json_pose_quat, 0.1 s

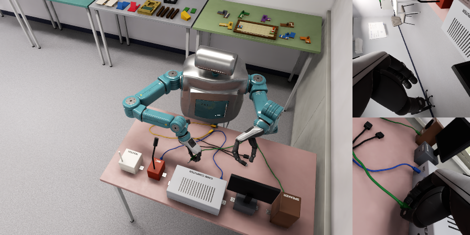R 520 -96 87, 5 -4 -100, 59 80 0, 8, tips 16 37 123, 21 60 124, 4 60 125. L 686 110 373, 76 7 -65, -9 100 0, 30, tips 15 -24 124, 21 -69 126, 4 -69 125. Base. Camera 1234 -115 1286, -63 -6 -77, -8 100 -1
{"right": {"position": [0.520, -0.096, 0.087], "rotation": [0.031, 0.312, 0.949, -0.010], "gripper": 0.008, "thumb": [0.016, 0.037, 0.123], "index": [0.021, 0.060, 0.124], "middle": [0.004, 0.060, 0.125]}, "left": {"position": [0.686, 0.110, 0.373], "rotation": [0.420, -0.041, 0.907, 0.020], "gripper": 0.030, "thumb": [0.015, -0.024, 0.124], "index": [0.021, -0.069, 0.126], "middle": [0.004, -0.069, 0.125]}, "base": [0.000, 0.000, 0.000]}

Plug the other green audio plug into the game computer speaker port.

{"right": {"position": [0.514, -0.109, 0.088], "rotation": [0.029, 0.241, 0.970, -0.004], "gripper": 0.000, "thumb": [0.018, 0.051, 0.118], "index": [0.021, 0.049, 0.121], "middle": [0.004, 0.056, 0.122]}, "left": {"position": [0.686, 0.110, 0.372], "thumb": [0.015, -0.024, 0.125]}}
